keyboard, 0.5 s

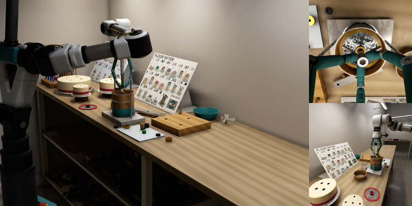R -157 499 2145, 0 100 0, -4 0 100, 13, tips 0 -10 197, 13 8 199, -11 7 198. Base. Camera 674, 0 26 96, 100 0 0

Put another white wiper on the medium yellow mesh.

> d2 f10 s2 i4 q3 j2 z9 thumb 0 -1 1 index -1 0 0 middle 2 1 -1
